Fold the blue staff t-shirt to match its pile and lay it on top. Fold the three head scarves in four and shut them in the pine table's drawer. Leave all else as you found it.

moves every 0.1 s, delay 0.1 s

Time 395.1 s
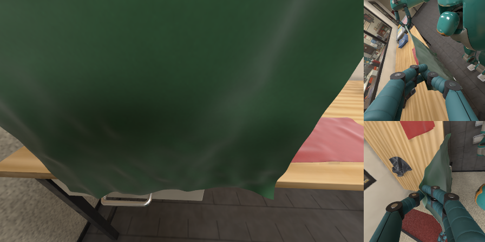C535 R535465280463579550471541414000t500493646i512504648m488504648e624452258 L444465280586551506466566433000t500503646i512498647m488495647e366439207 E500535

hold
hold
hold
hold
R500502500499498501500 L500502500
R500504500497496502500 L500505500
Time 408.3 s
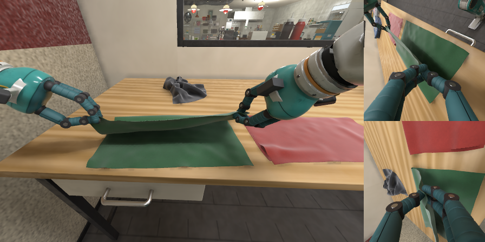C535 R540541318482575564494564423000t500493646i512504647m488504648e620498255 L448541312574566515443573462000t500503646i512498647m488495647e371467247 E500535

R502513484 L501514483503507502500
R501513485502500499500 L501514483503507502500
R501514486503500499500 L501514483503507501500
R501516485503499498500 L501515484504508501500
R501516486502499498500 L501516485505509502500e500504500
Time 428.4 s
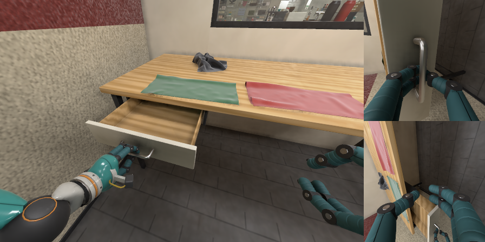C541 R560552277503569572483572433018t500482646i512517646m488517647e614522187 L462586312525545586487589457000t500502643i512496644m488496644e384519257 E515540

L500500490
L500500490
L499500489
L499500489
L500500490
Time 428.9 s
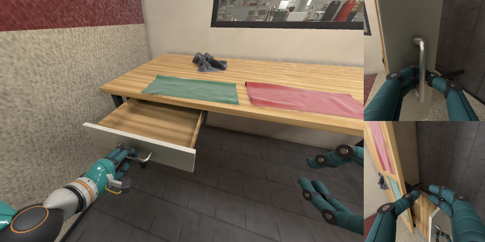C541 R560552277503569572483572433018t500482646i512517646m488517647e614522187 L461586309525545586487589457000t500502643i512496644m488496644e383519255 E515540

L500500490
L500500490
L500499489
L500499489
L500500490499501500500
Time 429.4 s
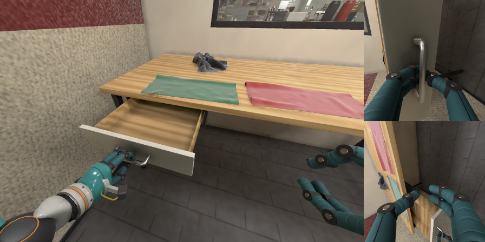C541 R560552277503569572483572433018t500482646i512517646m488517647e614522187 L460586306525545585487589456000t500502643i512496644m488496644e382519254 E515540

L500500490
L500499490
L500499489
L500499490499500500500
L500499490
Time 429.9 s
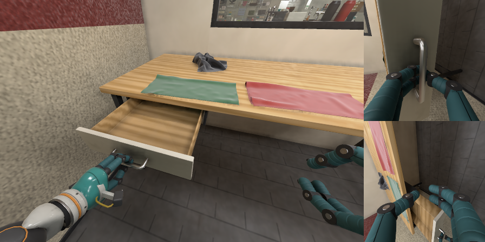C541 R560552277503569572483572433018t500482646i512517646m488517647e614522187 L459586303525546585487589456000t500502643i512496644m488496644e381519252 E515540

L500499489
L500499489
L500499490
L500499490
L500499489
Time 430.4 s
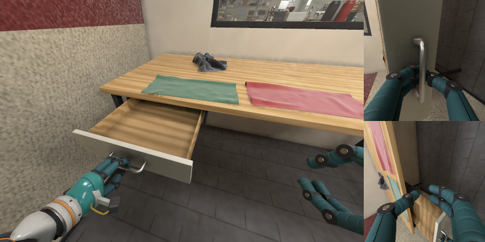C541 R560552277503569572483572433018t500482646i512517646m488517647e614522187 L458586300525546585487589456000t500502643i512496644m488496644e380519250 E515540

L500499489
L500499489
L500499490
L500499490
L500499489
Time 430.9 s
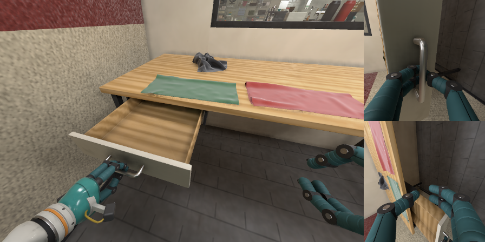C541 R560552277503569572483572433018t500482646i512517646m488517647e614522187 L457586297525546585487589456000t500502643i512496644m488496644e379519248 E515540

L500499489
L500499489
L500499489
L500499490
L500499490
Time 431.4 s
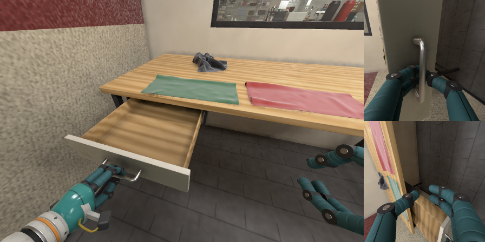C541 R560552277503569572483572433018t500482646i512517646m488517647e614522187 L456586294525546585487589456000t500502643i512496644m488496644e379519246 E515540

L500499490
L500499489
L500499489
L500499489498501500500
L500499490
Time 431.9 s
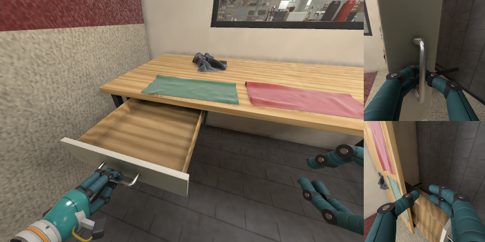C541 R560552277503569572483572433018t500482646i512517646m488517647e614522187 L455586291525546585487589456000t500502643i512496644m488496644e378519245 E515540

L500499490
L500499489
L500499489
L500499489
L500499489
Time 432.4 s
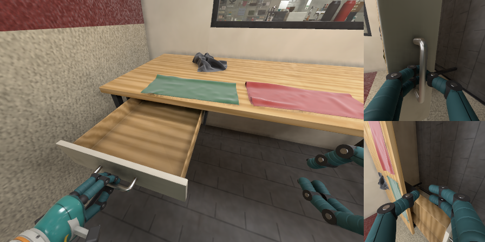C541 R560552277503569572483572433018t500482646i512517646m488517647e614522187 L454586288526547585487588455000t500502643i512496644m488496644e377518243 E515540

L500499490
L500499490
L500499489
L500499489
L500499489
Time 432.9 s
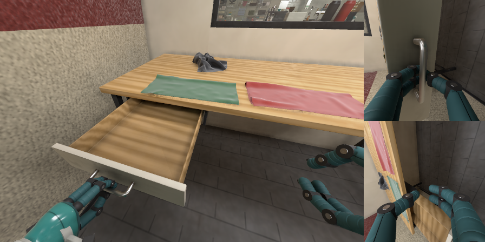C541 R560552277503569572483572433018t500482646i512517646m488517647e614522187 L453586285526547585487588455000t500502643i512496644m488496644e376518241 E515540

L500499489
L500499489
L500499489
L500499489
L500499488i500513493
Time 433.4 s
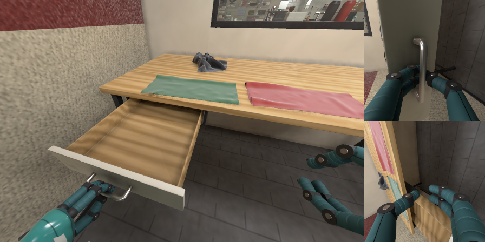C541 R560552277503569572483572433018t500482646i512517646m488517647e614522186 L453586283526546585487589456000t500502643i512496644m488496644e375518239 E515540

L500500499500500500500
Lt500479487
L500499498t500480488
hold
Lm500512494
Lt500488493i500508496m500507496
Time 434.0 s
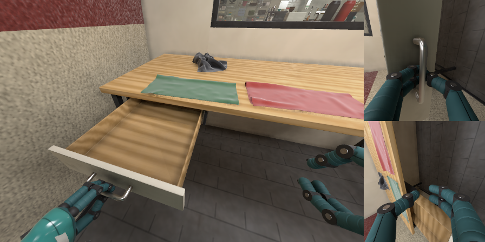C541 R560552277503569572483572433018t500482646i512517646m488517647e614522187 L453586284526546585487589456000t500501643i512497644m488496644e375518239 E515540

Lt500498499i500501500m500501500
Lt500501500i500499500m500499500
Lt500509501i500493501m500493501
Lt500519501i500483501m500483501
Lt500521501i500484502m500484502
Lt500514501i500488502m500488502
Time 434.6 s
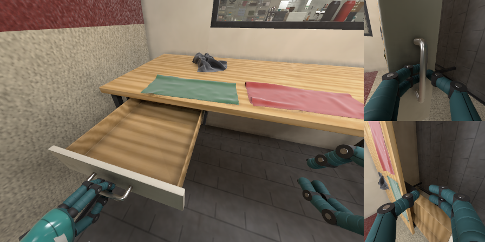C541 R560552277503569572482572433018t500482646i512517646m488517647e614522187 L453586283526546585487589456011t500514645i512486645m488486645e375518239 E515540

Li500494501
hold
hold
Lm500499500
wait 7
R503498505499501501500t500493500i500507500m500507500 L498497494500502500500t500505500i500495500m500495500
R507496511498503502500t500489500i500511500m500511500 L496493488500505500500
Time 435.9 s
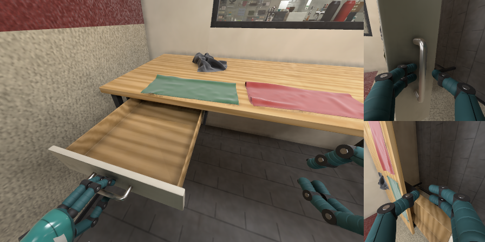C541 R560552277503569572482572433018t500482646i512517646m488517647e614522187 L453586283526546585487589456030t500524645i512477647m488477647e375518239 E515540

R510494517497505504500 L495488486499509501500
R512493521496506505500 L496484487499513501500
R511492521497506505500 L498483493498516502500i500499500
R508492517497506505500 L499483499498517503500
R507493514497506505500 L500484502498517503500e489465519
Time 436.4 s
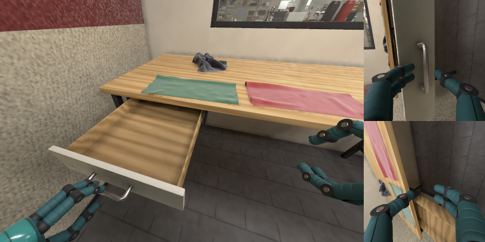C541 R565549286504573568471566431040t500471646i512528647m488528647e616520196 L451579277540549577476587457039t500529645i512473647m488472647e368506241 E515540

R506493513498505505500 L500484503498516502500e491465518
R505494511498505505500 L500484503498516502500
R504494510498506505500 L500485503498517503500
R504494510498506505500 L501486503498517503500
R505495510498505505500 L501487504497516503500
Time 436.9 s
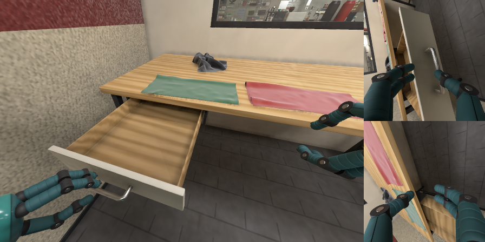C541 R568545294504577564456559432040t500471646i512528647m488528647e615520204 L451569278561555557458584465039t500529645i512472647m488472647e362484250 E515540

R505494510498506505500e495503509 L501487504497515503500
R504495510497507506500 L502488504498514503500
R504494511497510507500 L503489505498509503500
R504495512497513507500 L504490506498504503500
R504495512497514508500 L506490507498502504500
